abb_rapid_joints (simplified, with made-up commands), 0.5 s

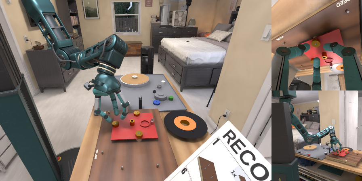R joints 59 24 89 -41 -111 -75, 254 -431 100, 10 -25 -96, 99 11 8, 39, tips 0 -28 153, 24 14 153, -24 14 152. Torso joints 831. Base. Camera 115 -830 423, 43 77 -47, 87 -49 -1
MoveAbsJ [58.9,24.1,88.8,-41.3,-111.1,-75.3], v10, fine, tool0;
g_MoveTo 38.6;
Set_thumb [0.0,-27.7,152.6];
Set_index [23.8,13.8,152.5];
Set_middle [-23.9,13.8,152.4];
Set_torso [830.5];
Set_base [0.0,0.0,0.0];

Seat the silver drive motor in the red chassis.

MoveAbsJ [45.5,23.5,95.8,-44.4,-110.7,-89.2], v300, fine, tool0;
g_MoveTo 38.5;
Set_thumb [0.0,-27.8,152.5];
Set_index [23.8,14.1,152.5];
Set_middle [-23.8,14.2,152.3];
Set_base [-0.1,0.0,0.0];
